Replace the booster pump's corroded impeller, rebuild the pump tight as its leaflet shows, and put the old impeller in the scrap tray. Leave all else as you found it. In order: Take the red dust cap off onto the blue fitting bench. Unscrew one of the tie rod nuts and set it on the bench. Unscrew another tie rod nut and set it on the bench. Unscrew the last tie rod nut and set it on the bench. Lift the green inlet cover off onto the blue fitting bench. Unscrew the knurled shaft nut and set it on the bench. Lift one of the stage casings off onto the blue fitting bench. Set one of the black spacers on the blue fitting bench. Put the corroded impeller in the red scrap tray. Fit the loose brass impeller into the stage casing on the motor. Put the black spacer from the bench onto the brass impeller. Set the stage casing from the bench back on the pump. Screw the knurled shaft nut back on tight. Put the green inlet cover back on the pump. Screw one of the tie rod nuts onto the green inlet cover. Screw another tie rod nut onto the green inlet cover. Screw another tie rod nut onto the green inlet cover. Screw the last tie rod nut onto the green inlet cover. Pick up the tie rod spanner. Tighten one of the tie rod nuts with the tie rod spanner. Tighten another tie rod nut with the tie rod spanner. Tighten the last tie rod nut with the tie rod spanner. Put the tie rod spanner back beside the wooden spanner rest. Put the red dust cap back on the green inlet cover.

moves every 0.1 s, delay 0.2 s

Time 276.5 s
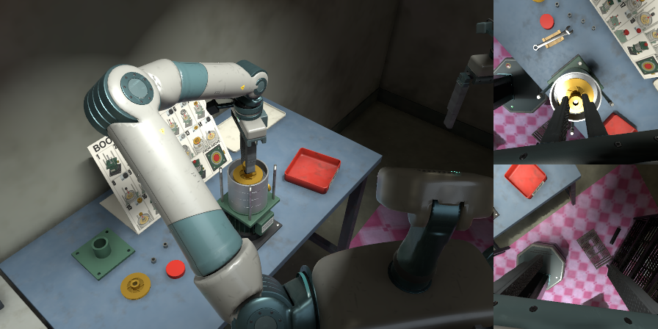C544 R635671464500600501599500515128e701630416 L499708463500600500467500594025e447613402

hold
L500500499500501500500
L500501499500518500500
L501501499500542500500
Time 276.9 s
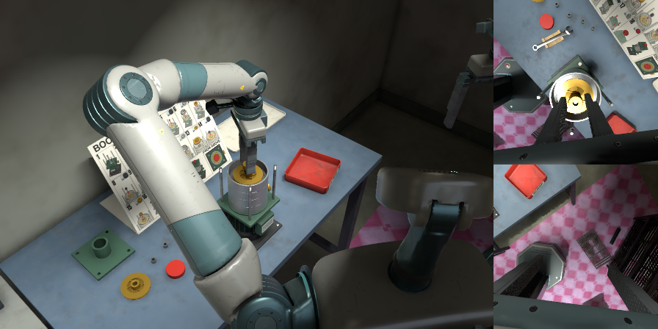C544 R635671464500600501599500515128e701630416 L499708463500600501467500594035e447613402

L500501499500564500500
L500501499500578500500
L499501499500583501500
L499501499500585501500e482529510
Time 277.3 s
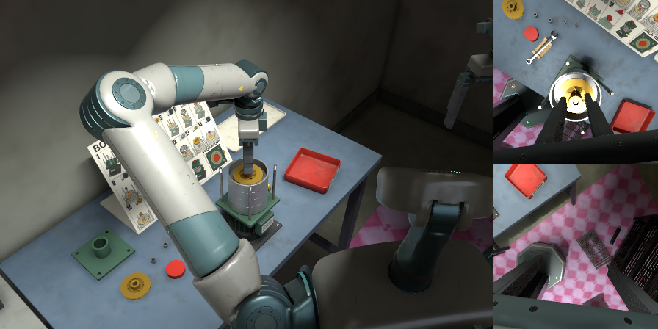C544 R635671464500600501599500515128e701630416 L499708463500600500518500598035e442619404

L500501499501586501500
L500501499500586500500
L500501499500587500500e487525509
L499500499500586500500
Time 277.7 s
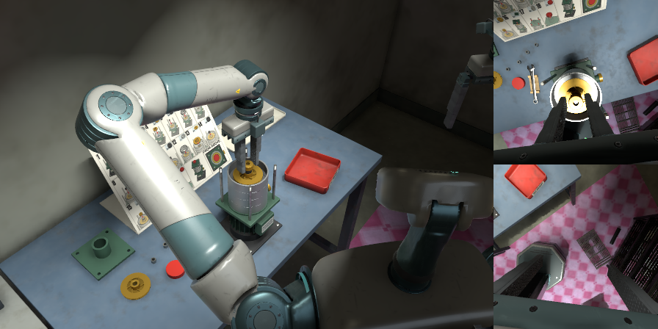C544 R635671464500600501599500515128e701630416 L499708463500600500592500538035e437628407

L500500499500586500500
L500500499500586500500e491522508
L500501499500586500500
L499501499500587501500
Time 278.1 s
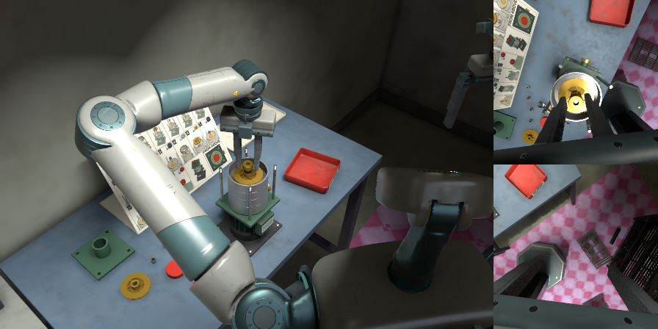C544 R635671464500600501599500515128e701630416 L499708463500600500588500452035e433635409

L500501499500586501500e494520508
L500501499500585501500
L500501499500583500500
L500501499500582500500e496518506
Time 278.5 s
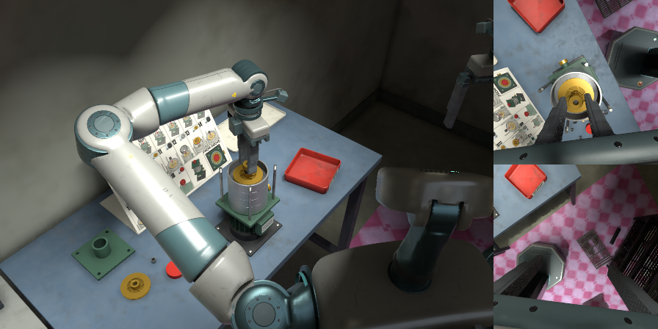C544 R635671464500600501599500515128e701630416 L499708463500600501528501404035e431641412

L500501499500582500500
L499501499500582501500
L500500499500583501500e498516507
L500501499500582501500
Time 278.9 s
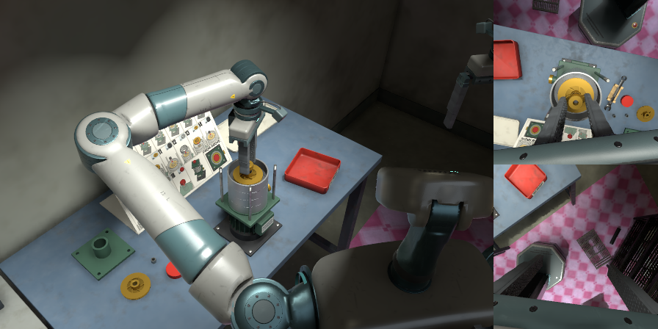C544 R635671464500600501599500515128e701630416 L499708463500600501437501422035e430647414

L500501499500582501500e499514506
L500501499500582501500
L500501499500577501500
L500500499500562500500e500512505
